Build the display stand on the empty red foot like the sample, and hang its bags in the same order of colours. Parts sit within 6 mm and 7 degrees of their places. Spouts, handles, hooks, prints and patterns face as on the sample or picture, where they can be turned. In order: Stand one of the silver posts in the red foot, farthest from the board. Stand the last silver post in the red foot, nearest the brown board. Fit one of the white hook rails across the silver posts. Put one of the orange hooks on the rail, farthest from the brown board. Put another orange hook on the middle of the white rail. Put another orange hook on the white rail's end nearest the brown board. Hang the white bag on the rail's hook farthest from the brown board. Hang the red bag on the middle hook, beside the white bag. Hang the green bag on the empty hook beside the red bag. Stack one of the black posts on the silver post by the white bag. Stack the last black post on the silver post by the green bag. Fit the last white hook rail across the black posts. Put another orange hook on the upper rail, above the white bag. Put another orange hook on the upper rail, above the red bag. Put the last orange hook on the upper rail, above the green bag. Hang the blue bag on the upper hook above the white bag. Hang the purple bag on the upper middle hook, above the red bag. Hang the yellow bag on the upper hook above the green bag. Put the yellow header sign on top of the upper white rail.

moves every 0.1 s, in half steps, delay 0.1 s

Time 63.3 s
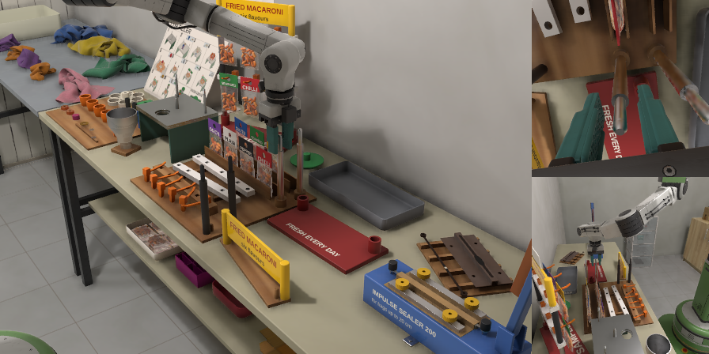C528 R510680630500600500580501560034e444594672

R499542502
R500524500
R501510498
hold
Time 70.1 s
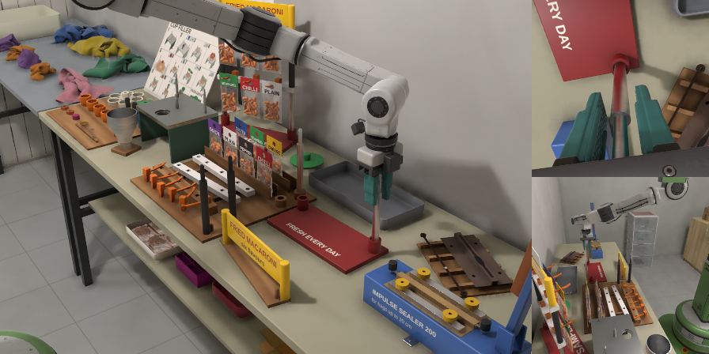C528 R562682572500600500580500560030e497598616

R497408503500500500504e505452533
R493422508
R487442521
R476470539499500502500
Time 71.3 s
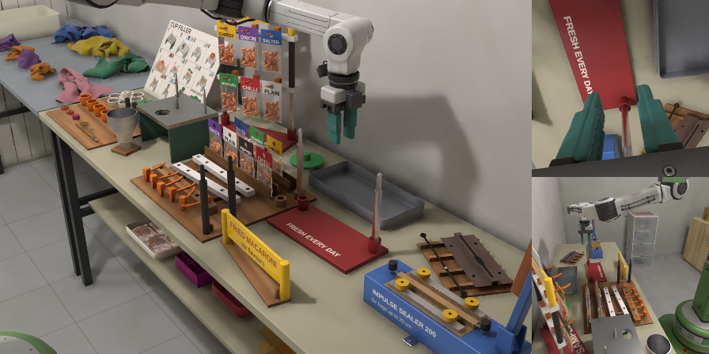C528 R544659604501600500580500560034e478587653

R444500590e427496558
R445500588e426494553
R447502587
R454508578
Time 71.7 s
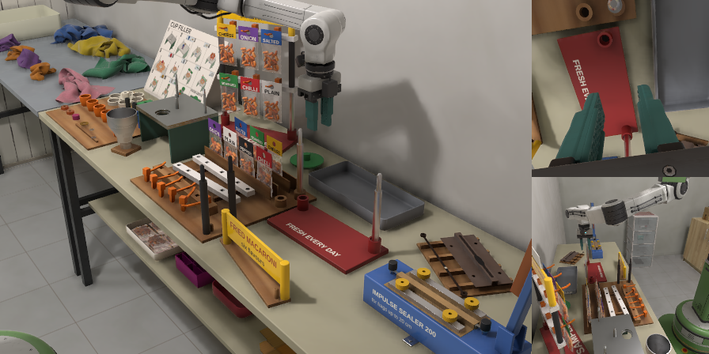C528 R532660623500600500580500560034e462586666

R462514564
R473518542
R484518525
R492514512
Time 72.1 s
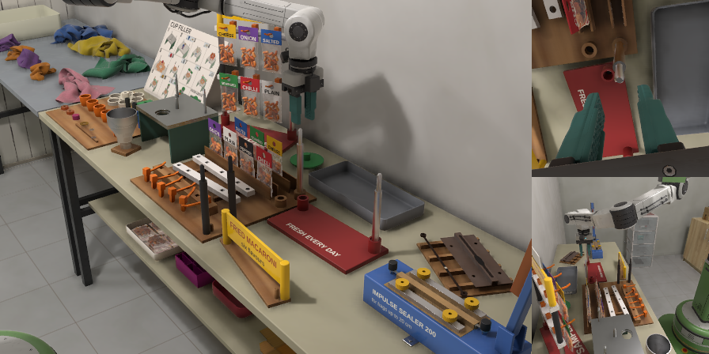C528 R524662637500600500580500560034e450587672

R496506505
hold
hold
hold
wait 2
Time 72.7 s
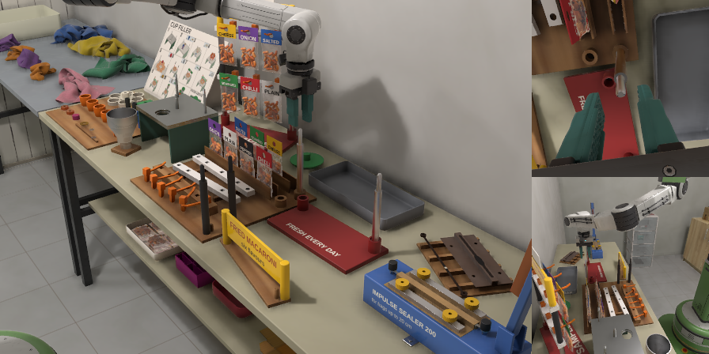C528 R523664639500600500580500560034e449588672

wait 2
R500506500
R501518498
R501536498
R500550500e505520491
R498562499
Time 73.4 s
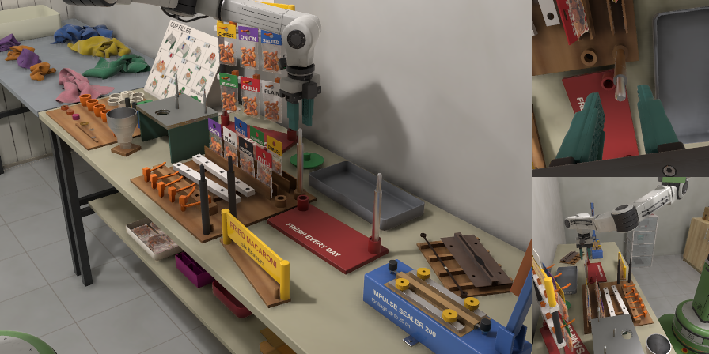C528 R523668639500600500580500560034e449591671

R500568500
R500566500
R500556500
R500540500
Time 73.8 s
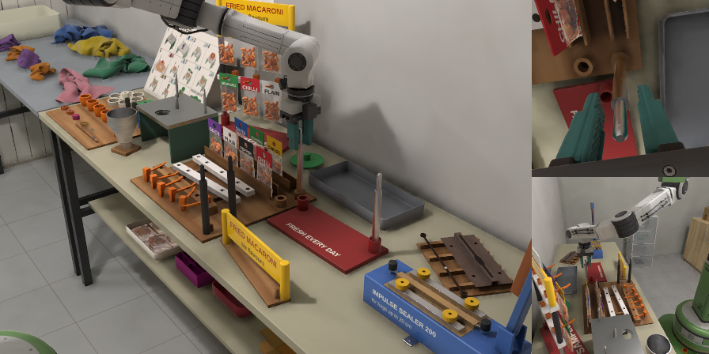C528 R523682639500600500580500560034e450597668

R498526499
R500512500
hold
hold
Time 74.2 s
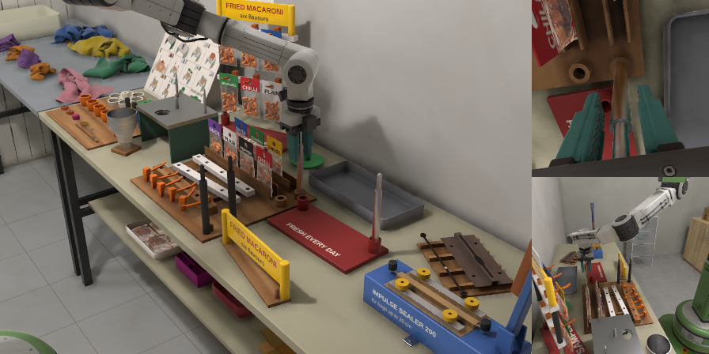C528 R523688639500600500580500560034e450601666

R500498500500500500466
hold
hold
hold
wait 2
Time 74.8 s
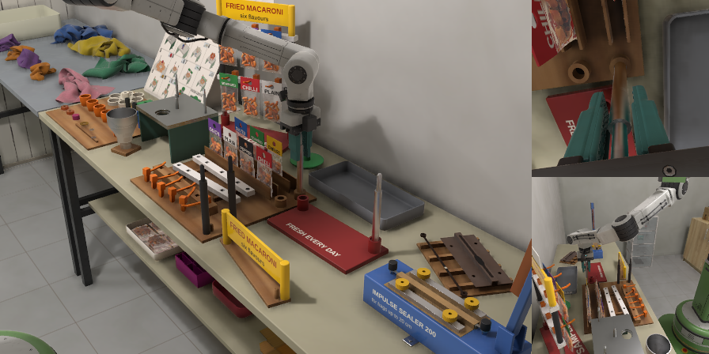C528 R523688639500600500580500560021e450601666

hold
hold
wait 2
R498486499
R498470499e499480510
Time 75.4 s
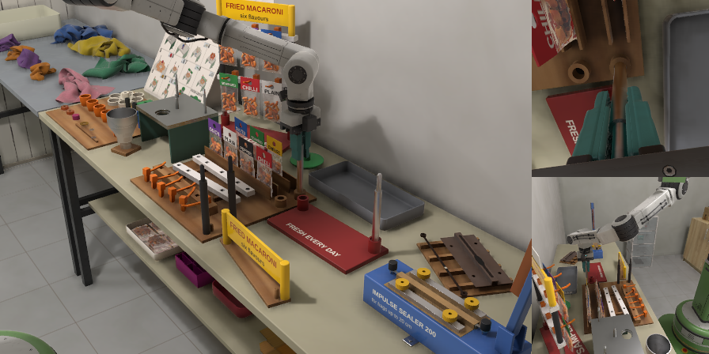C528 R523688639500600500580500560016e450601666

R500450500e500468515
R502438494
R502450480
R503470461
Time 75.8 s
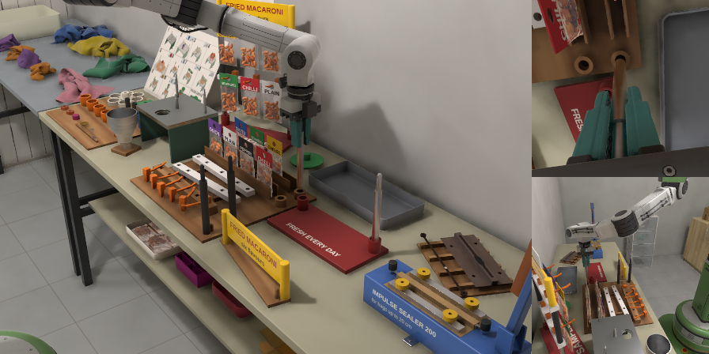C528 R523678638500600500580500560016e450596669

R504486443
R505494435
R503502447
R502506465
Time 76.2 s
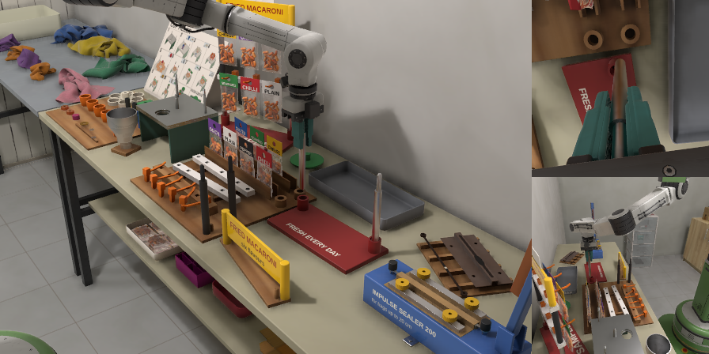C528 R524675626500600500580500560016e454595667

R501504484
R500500492e506496500
hold
hold
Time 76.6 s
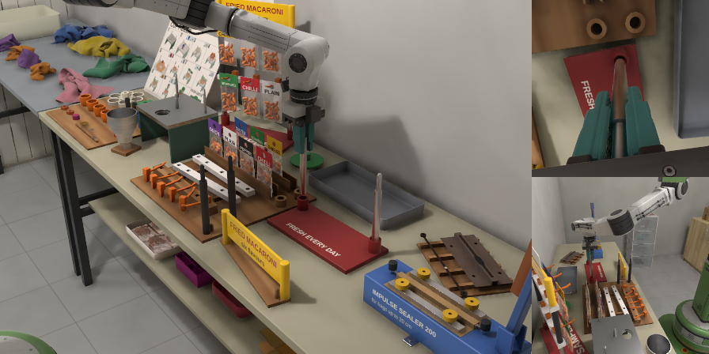C528 R524676623500600500580500560016e456596666

hold
R498506499
R498514499
R500518500
R500520500
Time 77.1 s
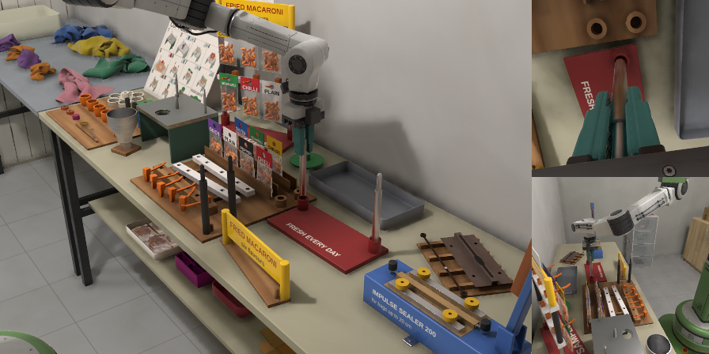C528 R524677623500600500580500560016e457597665

R500520500
R500522500
R500528500
R498542499
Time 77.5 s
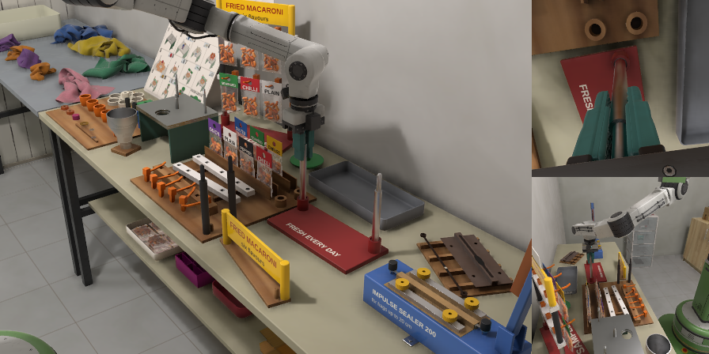C528 R524681623500600500580500560016e457599664

R498548499
R498546499
R498540499
R498538499
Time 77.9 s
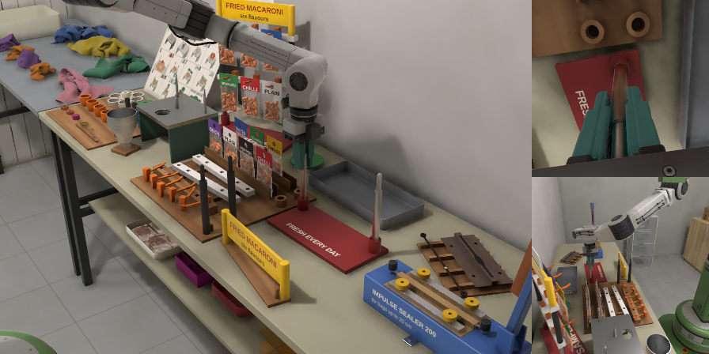C528 R524687623500600500580500560016e457602663

Re502512492
R498534501
hold
hold
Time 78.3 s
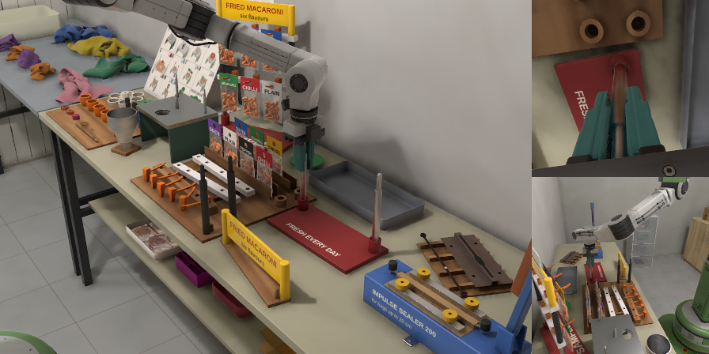C528 R524688623500600499580500560016e457602662

R502500501500500500500
hold
hold
hold
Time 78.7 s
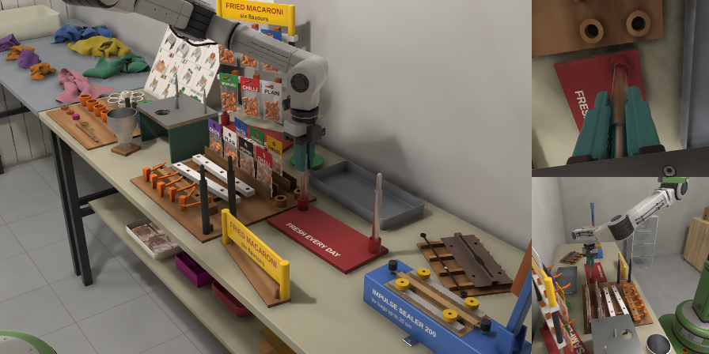C528 R524688623499600499580501560016e457602662

hold
hold
R500500500501500498514
hold
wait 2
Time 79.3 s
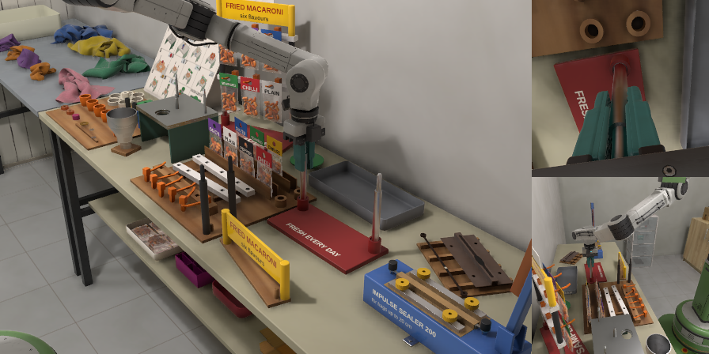C528 R524688623500600499580501561016e457602662

R500500500500500500500
hold
R500498500
R500488500
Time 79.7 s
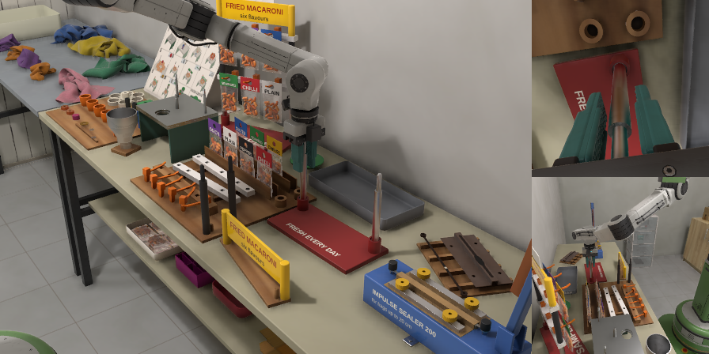C528 R524688623500600499580501561030e457602662

R500474500
R500448500
R499426498
R500410500e502450521
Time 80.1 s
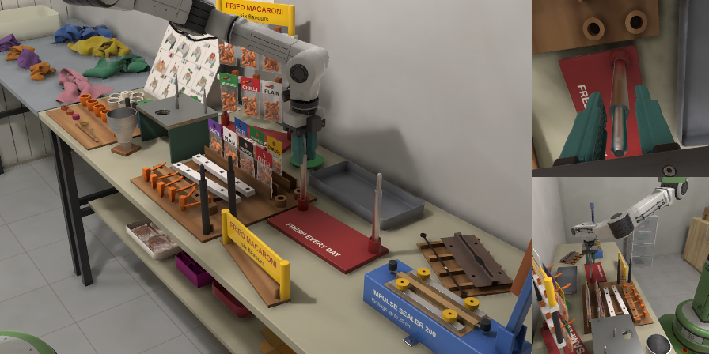C528 R524680623500600499580500561030e457600664

R498408499500500500509e502446521
R491422504
R479444508
R463470514501500498500
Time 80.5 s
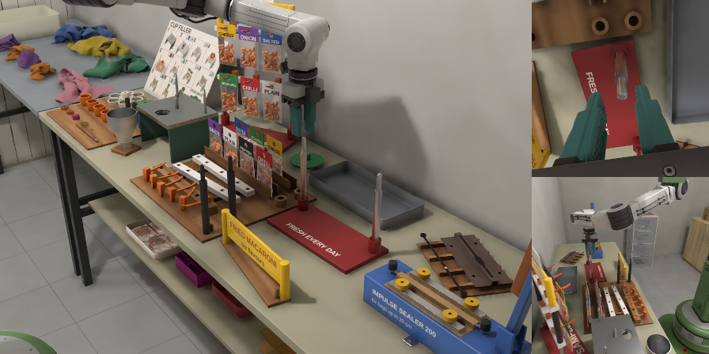C528 R523663623500600500580500561030e456590668

R446488520503502497500
R425498528
R411500532502500499500e413490533
R404508536e404490530
